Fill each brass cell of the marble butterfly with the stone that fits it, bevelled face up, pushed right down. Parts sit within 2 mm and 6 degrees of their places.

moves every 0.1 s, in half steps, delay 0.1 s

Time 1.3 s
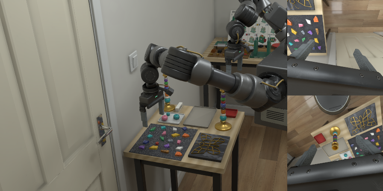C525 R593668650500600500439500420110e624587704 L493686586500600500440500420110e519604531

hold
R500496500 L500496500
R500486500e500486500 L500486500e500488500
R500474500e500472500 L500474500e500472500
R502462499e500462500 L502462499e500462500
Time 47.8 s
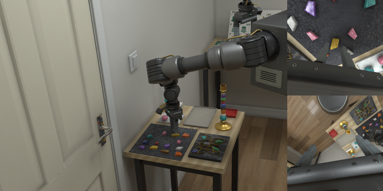C525 R608629663500600500422500437110e651547707 L517740649500600500467500594034e503637600

L500530500
L500524500
hold
hold
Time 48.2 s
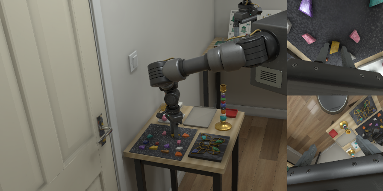C525 R608629663500600500422500437110e651547707 L517745649500600500467500594034e504640601

hold
hold
L500500500500500500480
hold
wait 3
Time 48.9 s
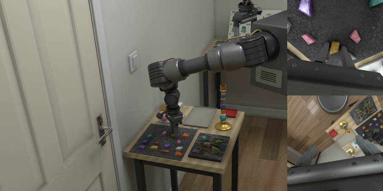C525 R608629663500600500422500437110e651547707 L517745649500600500467500594021e504640601

hold
hold
hold
L500484500
L501466497500502500500e491472499
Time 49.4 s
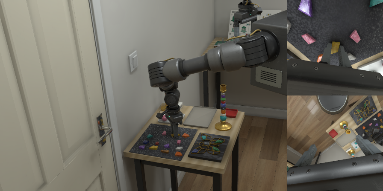C525 R608629663500600500422500437110e651547707 L517744649500600500467500594021e504639601

L507458491500516500500
L516462480500534500500
L525472464500560500500
L533484450500582500500
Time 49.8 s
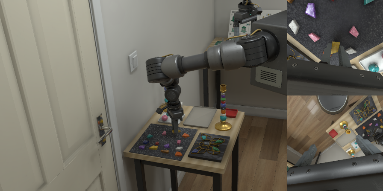C525 R608629663500600500422500437110e651547707 L520737645500600500491500600020e501633598

L539492442500596500500
L542498439498602501500
L544498438497604499500e493490481
L546498437499606498500e493488481
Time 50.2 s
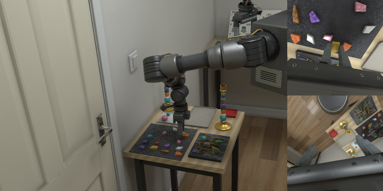C525 R607629662500600500422500437110e651547707 L527736634499600500553500585020e499630592

L543500436500606500500e493492479
L543502434500606500500
L543500436499606498500e497516467
L544500438497604499500e496524465
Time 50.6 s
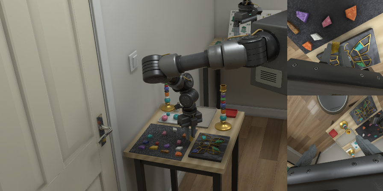C525 R608629663500600500422500437110e651547707 L537735620500600500597500523020e498631587

L541506441500600500500e501524474
L537512447500590500500e503530471
L528516458500568500500e506536468
L520516472500544500500e507530478
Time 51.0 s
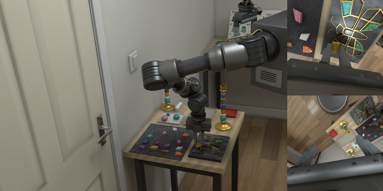C525 R608629663500600500422500437110e651547707 L545737608500600500589500455020e498637581

L510510486500524500500
hold
hold
hold
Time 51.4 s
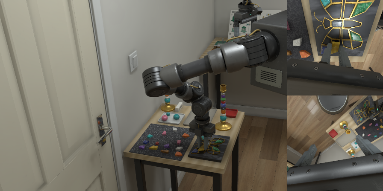C525 R608629663500600500422500438110e651547707 L547739605500600500581500442020e499639579

L500506500
L500512500
L500514500
L500512500
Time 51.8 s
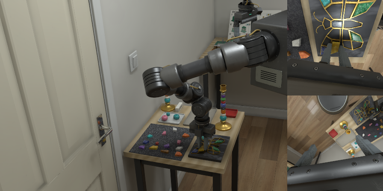C525 R608629663500600500422500437110e651547707 L547741605500600500582500442020e499640579

L501510502
L501510502
hold
hold
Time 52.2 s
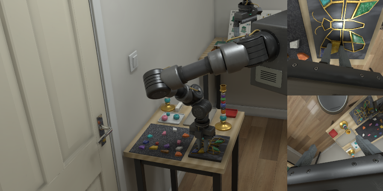C525 R608629663500600500422500437110e651547707 L547743606500600500582500442020e499641579

hold
L500500500
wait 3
L500500500500500500510
L500500500500500500506
hold
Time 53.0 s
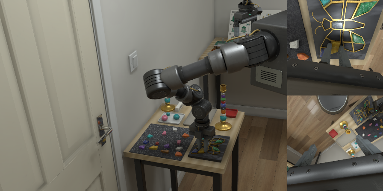C525 R608629663500600500422500437110e651547707 L547743606500600500582500442026e499641579

hold
hold
L502488499
L502474499
L501478502
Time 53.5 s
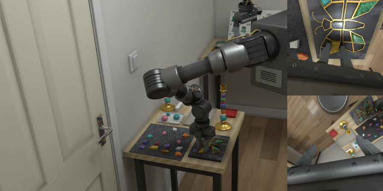C525 R608629663500600500422500437110e651547707 L547741605500600500582500442026e499640579

hold
hold
hold
L484492508500492500513
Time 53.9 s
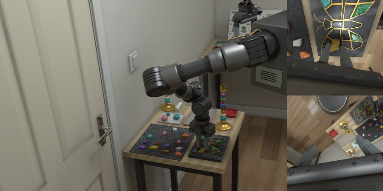C525 R608629663500600500422500437110e651547707 L547739606500600500582500442026e499639580

L462484518500482500500
L433486532500470500500
L410492540500460500500
L396496547500452500500
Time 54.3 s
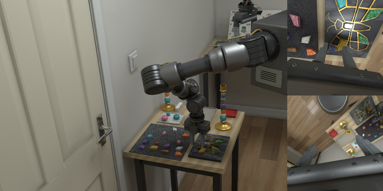C525 R608629663500600500422500437110e651547707 L536737611500600500590500457039e497633575

L390500549500450500500e494474494
L395502550500452500500
L403506545500456500500
L427508534500466500500
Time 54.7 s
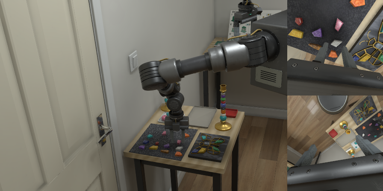C525 R607629663500600500422500438110e651547707 L514737621500600500600499491039e496630576

L450510522501476502500
L476508510
hold
L500500500
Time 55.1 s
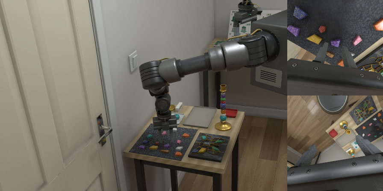C525 R607629663500600500422500437110e651547707 L505739625500600500600500505039e496631578

hold
L500502500
L501516502
L501528502
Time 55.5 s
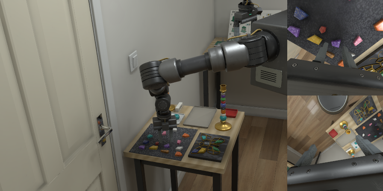C525 R608629663500600500422500437110e651547707 L505740625500600500600500505039e497632578

L502530499
L500524500
L500514500
hold
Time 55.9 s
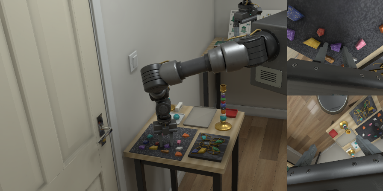C525 R608629663500600500422500437110e651547707 L505745625500600500600500505039e498635579

L500500500
hold
L500500500500500500481
hold
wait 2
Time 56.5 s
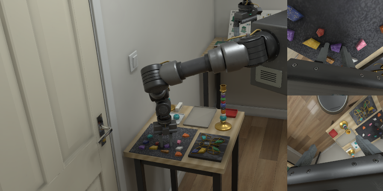C525 R608629663500600500422500437110e651547707 L505745625500600500600500505027e498635579

hold
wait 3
L500484500
L504468499500496500500
L516458498500484500500
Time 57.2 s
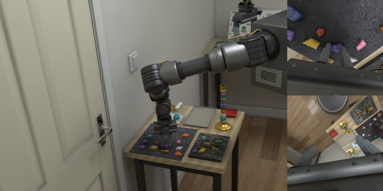C525 R607629663500600500422500437110e651547707 L505742625500600500600500506026e497633578

L534462499500468500500
L556472502500444500500
L577484501500424500500e503506514
L592494502500410500500
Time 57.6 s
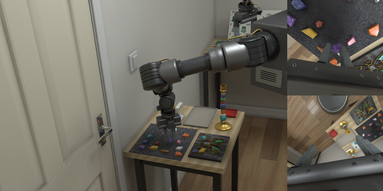C525 R608629662500600500422500437110e651547707 L514736625500600500593500536026e497632578

L598496502499402498500
L600498501499400498500
L597500500500402500500
L599502499500400500500e522534556
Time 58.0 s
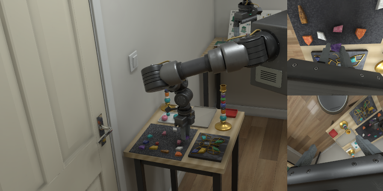C525 R608629663500600500422500437110e651547707 L534735625500600500547500588027e500639585

L599500499500400500500e526532567
L598500502500400500500
L598500502499402498500e538520590
L592504502499408498500e543500606
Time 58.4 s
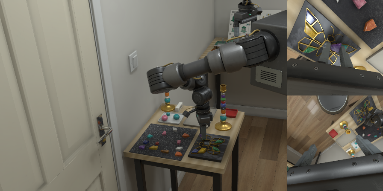C525 R608629663500600500422500437110e651547707 L555736625500600501476499597026e506646601

L583510501498414501500e547508598
L565516498498432501500e547526566
L544516499500454500500e533528535
L523512498499476498500e515514514
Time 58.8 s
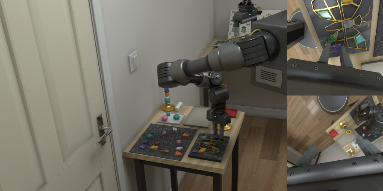C525 R608629663500600500422500437110e651547707 L571738625499600500429500570026e516649616

Le505504502
hold
hold
L500506500
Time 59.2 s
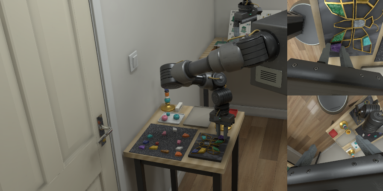C525 R607629662500600500422500437110e651547707 L573739625500600499424500565026e516650617

L500510500503498501500
L500512500
L499512498500500500500
L499512498
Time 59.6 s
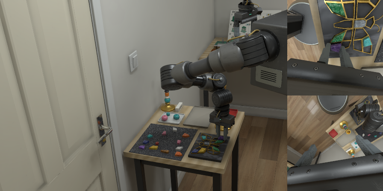C525 R608629663500600500422500437110e651547707 L573741625500600500424499565026e516652615

L500510500
hold
hold
L500500500
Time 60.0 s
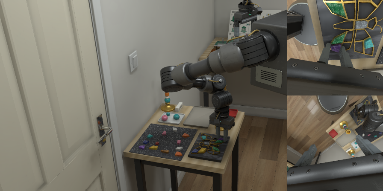C525 R608629663500600500422500437110e651547707 L573743625500600500424500565026e516652615

hold
hold
hold
L500500500500500500513
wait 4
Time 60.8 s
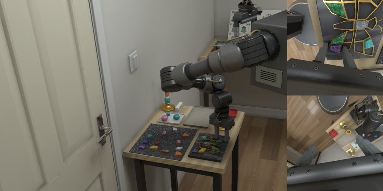C525 R608629663500600500422500437110e651547707 L573743625500600500424500565039e516652615

L500490500
L500478500
L485472501500498500500
L466476501500494500500
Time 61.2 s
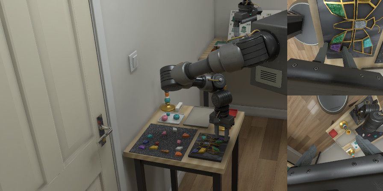C525 R608629663500600500422500437110e651547707 L572740625500600500424500565039e515650615

L435484502500490500500
L407490501500488500500
L387496499500486500500
L379498500500484500500
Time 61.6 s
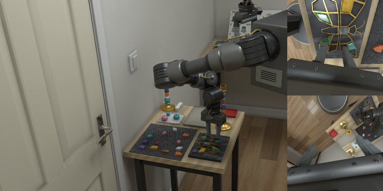C525 R608629663500600500422500437110e651547708 L557736625500600500419500559039e504642600

L377498501500482500500e463460411
L378498503500482500500e472462425
L378500503500484500500e479468435
L376500503502484499500e485474446
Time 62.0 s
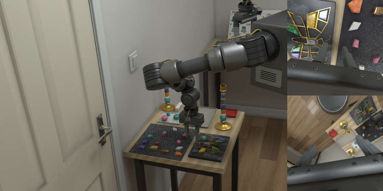C525 R608629663500600500422500437110e651547708 L530736626500600500412500548039e498634583

L377498501503484501500
L377498501501482502500
L378498503500482500500
L378500503500484500500
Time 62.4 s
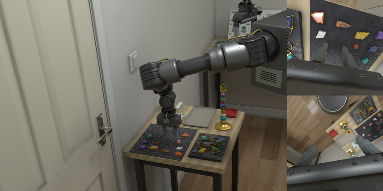C525 R607629662500600500422500437110e651547707 L504736626500600500407500537039e496631576

L384502501501484502500
L392506502501486502500
L415510500499488503500e504504535
L441512502499492503500
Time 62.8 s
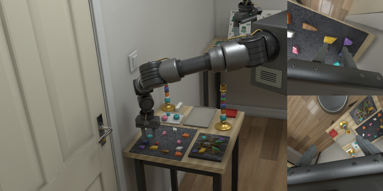C525 R608629663500600500422500437110e651547707 L480737626501600501403500526039e497631580

L469508502501496502500
hold
hold
hold
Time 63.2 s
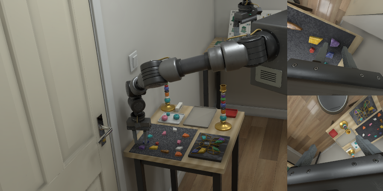C525 R608629663500600500422500437110e651547708 L474738626500600500403500524039e497632582

L500516500
L500530500
L500534500
L500526500
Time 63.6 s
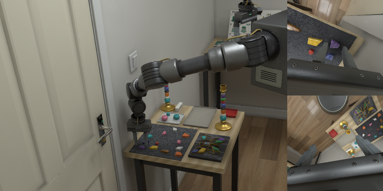C525 R608629663500600500422500437110e651547708 L474742626500600500403500524039e498635584

L500514500
hold
hold
L502500499
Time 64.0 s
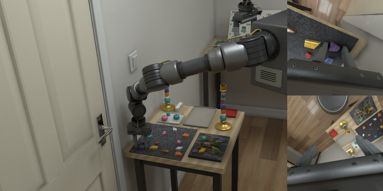C525 R608629663500600500422500437110e651547708 L474745626500600501403500524039e499637585

L502500499500498500481
hold
hold
hold
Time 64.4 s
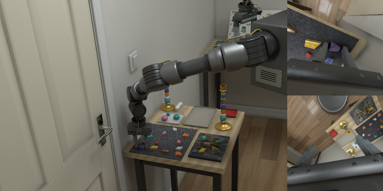C525 R608629663500600500422500437110e651547708 L474745626500600501403500523031e499637585

hold
hold
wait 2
L500482500
L502466499498502501500
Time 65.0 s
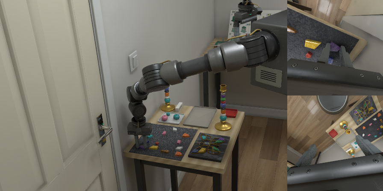C525 R607629663500600500422500437110e651547708 L474743626500600500403499523026e498636584

L515458495498514501500
L535462490499532498500
L555472483499554498500
L575484478499574498500
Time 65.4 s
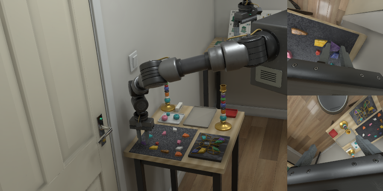C525 R608629663500600500422500437110e651547708 L481736624500600500411500545026e496630578

L589492475500586500500e493476468
L598498472500594500500e495480474
L600498471499596498500e497486480
L598498472499596498500e499492490
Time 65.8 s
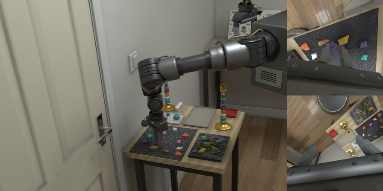C525 R608629663500600500422500438110e651547707 L503735618500600500466500594026e495626572

L596500473499596498500e499496496
L598500470499596498500e503514497
L598500470499594498500e504522499
L598500470500594500500
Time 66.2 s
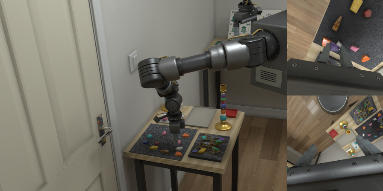C525 R608629663500600500422500437110e651547707 L521735612500600500527500596026e495627571

L598500472500596500500
L596500473499594498500
L598500472499596498500e512540534
L598502472500596500500e515550543
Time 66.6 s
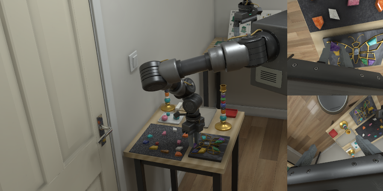C525 R608629663500600500422500438110e651547707 L545735605500600500588500547026e497634578

L592506472500590500500
L582510475499582498500
L564516482499562498500
L542516487500540500500
